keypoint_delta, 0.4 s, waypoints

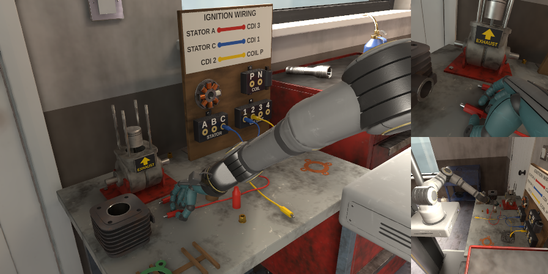R -90 439 601, -51 83 -24, -42 0 91, 10, tips 14 23 90, 15 56 92, 6 36 62. Base. Camera 440, -2 39 92, 100 5 0

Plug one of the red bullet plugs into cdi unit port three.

R501502500497501504501501496t500499500i500500500m500500500 B500500500
